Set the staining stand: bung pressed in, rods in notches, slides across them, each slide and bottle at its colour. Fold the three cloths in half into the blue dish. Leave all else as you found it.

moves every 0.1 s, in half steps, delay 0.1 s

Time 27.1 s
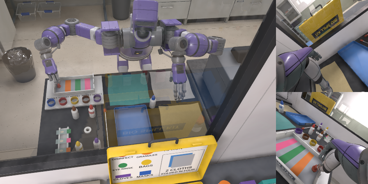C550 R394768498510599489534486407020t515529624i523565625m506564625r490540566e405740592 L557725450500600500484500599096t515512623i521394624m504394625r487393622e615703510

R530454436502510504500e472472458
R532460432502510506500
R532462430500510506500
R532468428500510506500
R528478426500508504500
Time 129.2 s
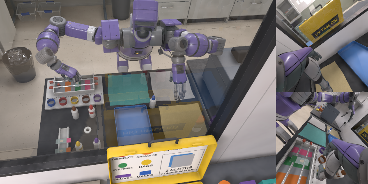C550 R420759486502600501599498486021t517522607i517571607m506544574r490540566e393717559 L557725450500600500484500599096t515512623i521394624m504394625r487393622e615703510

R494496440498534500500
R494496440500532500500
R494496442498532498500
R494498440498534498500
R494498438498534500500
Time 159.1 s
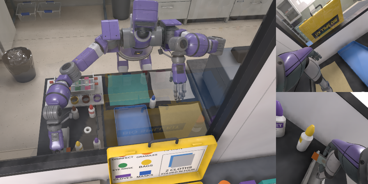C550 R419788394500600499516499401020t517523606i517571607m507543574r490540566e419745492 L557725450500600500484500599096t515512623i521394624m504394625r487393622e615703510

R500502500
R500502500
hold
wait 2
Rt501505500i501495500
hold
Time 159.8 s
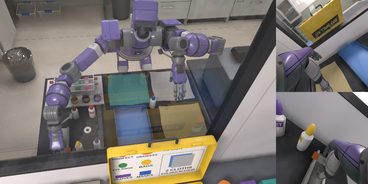C550 R419789394500600498516498401019t517523606i517571607m507543574r490540566e419745492 L557725450500600500484500599096t515512623i521394624m504394625r487393622e615703510

Ri501495500
Rt500502500i500495500
Ri500495500
Rt500498500i499500500
Rt500501499i500499499m500500498r500500499
Rm500500497r500500497
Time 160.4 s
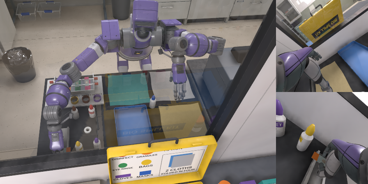C550 R419788394500600498516498401013t517526606i518564608m507543574r490540566e419745492 L557725450500600500484500599096t515512623i521394624m504394625r487393622e615703510

Rt500503499i501496499m500500497
Rm500500497r500500497
Rm500500497r500500497
Rm500500497
Rm500500497r500501498
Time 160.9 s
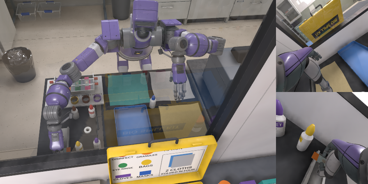C550 R419788394500600498516498401010t517528606i518563607m507544569r490540561e419745492 L557725450500600500484500599096t515512623i521394624m504394625r487393622e615703510

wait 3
R500500500
hold
R500498500
hold
R500496500
R500496500
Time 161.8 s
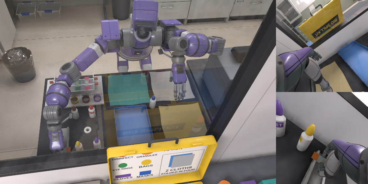C550 R419788394500600499516499401010t517528606i518563608m507544567r490541560e419745492 L557725450500600500484500599096t515512623i521394624m504394625r487393622e615703510

R500494500
R500494498
R500492498
R500492500
R500492500
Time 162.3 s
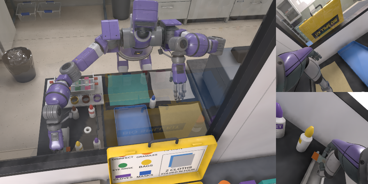C550 R419787394500600499516499401010t517528606i518563608m507544567r490541560e419744491 L557725450500600500484500599096t515512623i521394624m504394625r487393622e615703510

R498494500
R500496500
hold
hold
hold
R500494500
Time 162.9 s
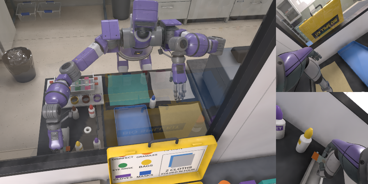C550 R419785394500600498516498401010t517528606i518563608m507544567r490541560e419744491 L557725450500600500484500599096t515512623i521394624m504394625r487393622e615703510

R500486500
R500474500
R500466500
R500456500
R500450500e498472498
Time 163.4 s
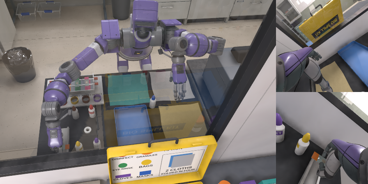C550 R419780394500600498516498401010t517528606i518563608m507544567r490541560e419742491 L557725450500600500484500599096t515512623i521394624m504394625r487393622e615703510

R500440500
R500438504
R500440510
R496448520
R494458532500490500500
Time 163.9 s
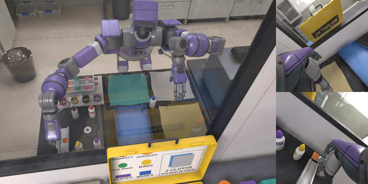C550 R419765395500600498516498401010t517528606i518563608m507544567r490541560e418735491 L557725450500600500484500599096t515512623i521394624m504394625r487393622e615703510

R494470542500480500500
R494482554500474500500
R494490562500474498500
R492496566502474498500
R492498568502472498500
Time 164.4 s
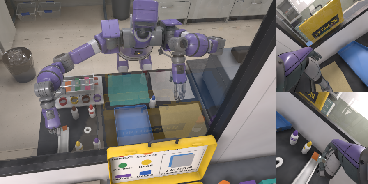C550 R417759408500600498534498406010t517528606i518563608m507544567r490541560e410735499 L557725450500600500484500599096t515512623i521394624m504394625r487393622e615703510

R492500570502472500500
R492500572500474500500
R492500572500474498500
R492500572502472498500
R492498570502472498500
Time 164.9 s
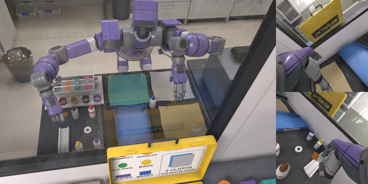C550 R415758426500600498555498416010t517528606i518563608m507544567r490541560e400734514 L557725450500600500484500599096t515512623i521394624m504394625r487393622e615703510

R490498570502472498500
R490500572502472498500
R492500572502472500500t501501500r500500499
R492500572500474500500
R492500570500474498500
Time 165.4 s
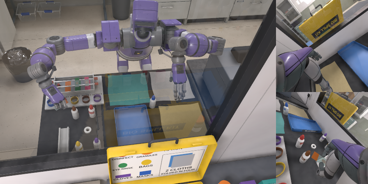C550 R413758445501600499574499433010t518528607i518563608m507544567r490541559e394728529 L557725450500600500484500599096t515512623i521394624m504394625r487393622e615703510

R490500568502474498500
R492502566502472498500e496478544
R492502564502472500500e496488538
R494504564502472500500e498488536
R494504562502472500500
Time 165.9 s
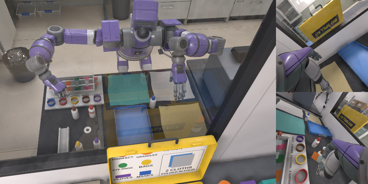C550 R411758462501600499588498452010t518528607i518563608m507544567r490541559e392721542 L557725450500600500484500599096t515512623i521394624m504394625r487393622e615703510

R494508562502472500500
R494506558500472498500
R494506560500470498500
R494506560502470500500
R494508558502472500500
